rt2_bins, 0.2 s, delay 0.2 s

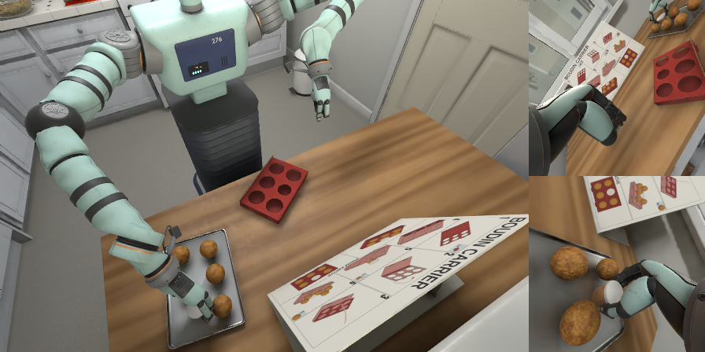R 709 -311 42, 13 -16 -98, 86 51 3, 36, tips 13 15 104, 18 63 105, 3 65 105. L 454 195 163, 13 1 -99, -94 33 -12, 0, tips 17 -37 68, 15 -39 104, 6 -36 62. Base. Camera 890 -211 629, -56 27 -78, 49 87 -5

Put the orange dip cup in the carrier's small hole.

0 128 128 142 128 128 128 191 128 128 128 128 128 128 128 128 128 128 128 128 128 128 128 255 128 128 128 128 128 128 128 128 128 128 128 128
